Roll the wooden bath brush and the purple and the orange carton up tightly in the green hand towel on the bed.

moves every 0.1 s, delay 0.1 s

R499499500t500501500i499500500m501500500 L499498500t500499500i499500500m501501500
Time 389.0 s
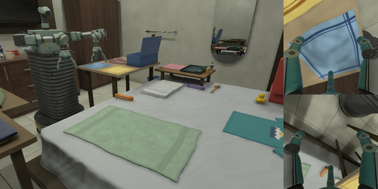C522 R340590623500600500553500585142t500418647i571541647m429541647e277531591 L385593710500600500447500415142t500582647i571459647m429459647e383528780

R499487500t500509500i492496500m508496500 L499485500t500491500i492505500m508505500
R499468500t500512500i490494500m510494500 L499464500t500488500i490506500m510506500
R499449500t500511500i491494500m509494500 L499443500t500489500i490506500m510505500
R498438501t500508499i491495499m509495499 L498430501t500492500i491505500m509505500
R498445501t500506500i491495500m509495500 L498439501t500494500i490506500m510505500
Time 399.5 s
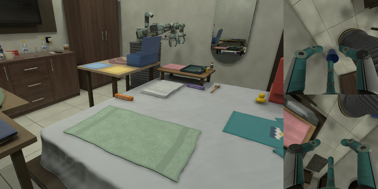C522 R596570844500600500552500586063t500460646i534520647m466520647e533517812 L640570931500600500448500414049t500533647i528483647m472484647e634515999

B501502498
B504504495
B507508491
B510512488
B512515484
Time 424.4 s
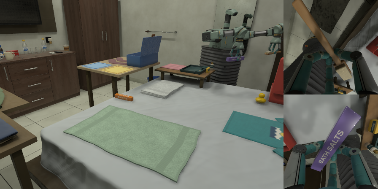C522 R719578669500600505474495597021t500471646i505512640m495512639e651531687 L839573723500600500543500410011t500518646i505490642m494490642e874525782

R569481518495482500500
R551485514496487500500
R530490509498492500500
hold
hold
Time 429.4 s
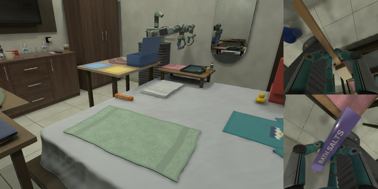C522 R618573826500600500413500548021t500471646i505512640m495512639e560526791 L670573923500600500587500451011t500518646i505490642m494490642e667525991

Ri481480482 B471492511
Rt500534482m518480483 B476494509
B481495507
Ri482480482 B486497505
B491498504
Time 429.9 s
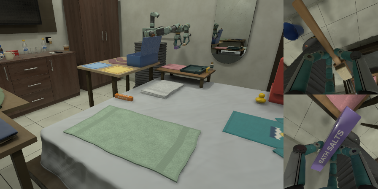C522 R609573832500600500411500545021t500471646i505512640m495512639e551526795 L657573930500600500589500454011t500518646i505490642m494490642e651525999

B496499502
B496498500
B491495498
B483491498
B475486497
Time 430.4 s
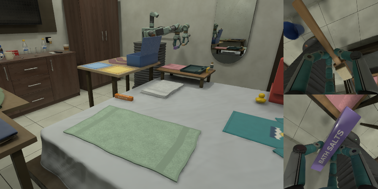C522 R606573832499600500411499545021t500471646i506512640m495512639e548526795 L654574930499600500589501455011t500518646i505490642m494490642e646525999

B467483496
B461480495
B455477495
B450473494
B444471493
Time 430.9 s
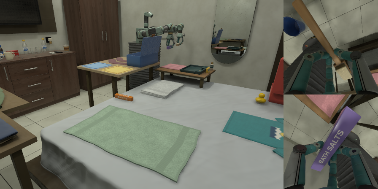C522 R583573831500600500412500547021t500471646i506512640m495512639e527525795 L633573929500600500588500453011t500518646i505490642m494490642e628524998

B440469493
B437467492
B434466492
B432465492
B431464492
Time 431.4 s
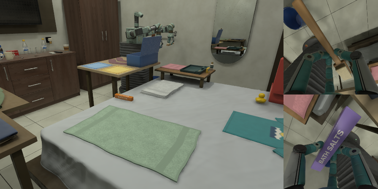C522 R545573829500600500413500549021t500471646i506512640m495512639e489525795 L598573926500600500587500451011t500518646i505490642m494490642e596525995

B431464492
B432465492
B433466492
B436467492
B439468492
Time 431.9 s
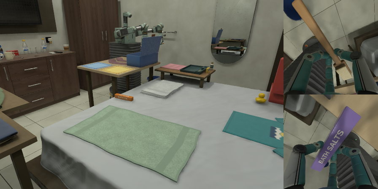C522 R504573829500600500414500551021t500471646i506512640m495512639e447526796 L559573924500600500586500449011t500518646i505490642m494490642e560525993

B443470493
B448472494
B453476495
B460479495
B466482496
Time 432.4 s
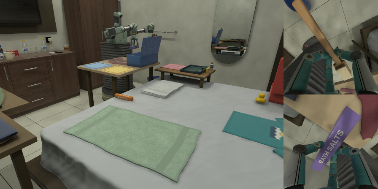C522 R472573829500600500415500553021t500471646i506512640m495512639e413526797 L529573922500600500585500447011t500518646i505490642m494490642e530525992

B473485497
B480490498
B488494498
hold
B499497500
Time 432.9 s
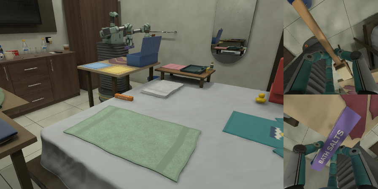C522 R458573829500600500416500554021t500471646i506512640m495512639e397526799 L516573922500600500584500446011t500518646i505490642m494490642e516525992

B500494500
B500488500
B500483500
B500479500
B501474500
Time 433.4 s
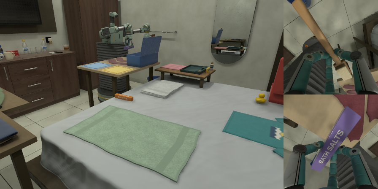C522 R456573825500600500416500554021t500471646i506512640m495512639e395526795 L514573919500600500584500446011t500518646i505490642m494490642e514525989

B501470499
B501465500
B501461500
B501457500
B501453499
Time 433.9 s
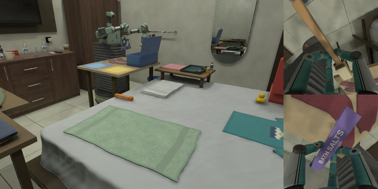C522 R448573811500600500416500554021t500471646i506512640m495512639e387526782 L506573904500600500584500446011t500518646i505490642m494490642e506525975

B500449499
B501445500
B501442500
B501438499
B501435499
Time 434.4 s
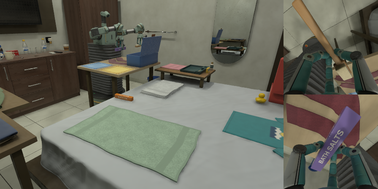C522 R433573788500600500416500554021t500471646i506512640m495512639e373526760 L491573881500600500584500446011t500518646i505490642m494490642e492525953

B501433499
B502430500
B501427499
B502425500
B501424499
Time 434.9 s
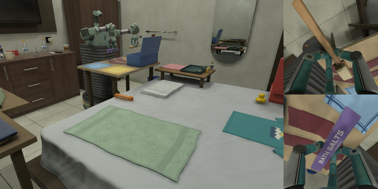C522 R415573759500600500416500554021t500471646i506512640m495512639e354526731 L473573851500600500584500445011t500518646i505490642m494490642e474525924

B502422499
B501421499
B501420500
B501419500
B502418499
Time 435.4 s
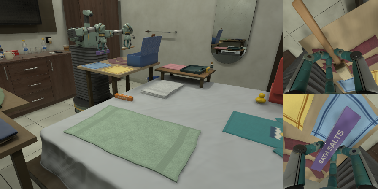C522 R394573725500600500416500555021t500471646i506512640m495512639e333526698 L452573818500600500584500445011t500518646i505490642m494490642e454525891

B502418499
B501419499
B501419500
B501419499
B502420499
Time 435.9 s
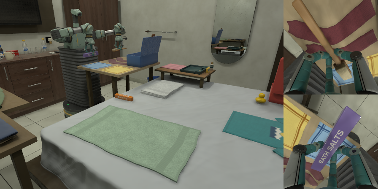C522 R371573690500600500416500555021t500471646i506512640m495512639e311526664 L430573783500600500584500445011t500518646i505490642m494490642e432525856

B502422499
B502424500
B501425500
B501427499
B501429499
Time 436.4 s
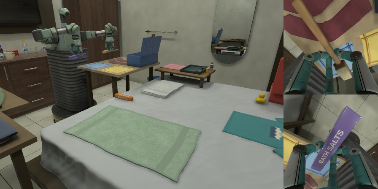C522 R351573657500600500416500555021t500471646i506512640m495512639e290526631 L410573750500600500584500445011t500518646i505490642m494490642e412525823

B501432499
B501435500
B501438500
B501441500
B501444499
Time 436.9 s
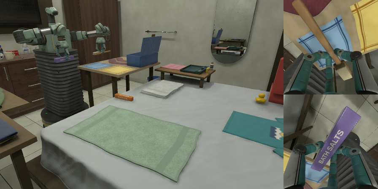C522 R333573629500600500417500555021t500471646i506512640m495512639e272526602 L392573722500600500583500445011t500518646i505490642m494490642e393525794

B501448499
B501452499
B501456500
B501460500
B501465500
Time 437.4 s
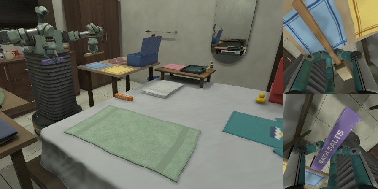C522 R319573608500600500417500555021t500471646i506512640m495512639e258526581 L378573701500600500583500445011t500518646i505490642m494490642e380525772

B501469500
B500473500
B500478500
B500483500
B501488500
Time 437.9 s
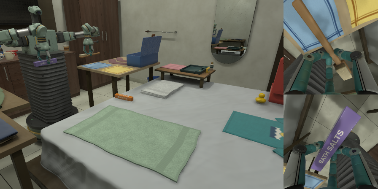C522 R312573597500600500417500555021t500471646i506512640m495512639e250526568 L371573689500600500583500445011t500518646i505490642m494490642e372525759

B500492500
hold
hold
hold
hold
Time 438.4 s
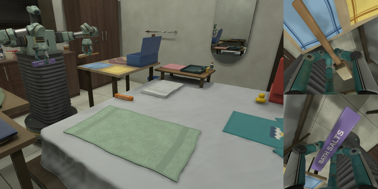C522 R310573595500600500417500555021t500471646i506512640m495512639e248526565 L369573687500600500583500445011t500518646i505490642m494490642e370525756

hold
hold
hold
B503499500
B507498500
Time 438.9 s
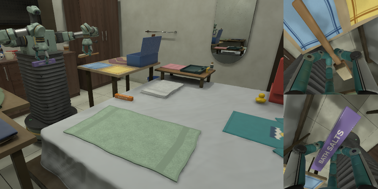C522 R310573595500600500417500555021t500471646i506512640m495512639e248526565 L370573687500600500583500445011t500518646i505490642m494490642e370525756

B513496500
B518494500
B524493501
B529491501
B534490501
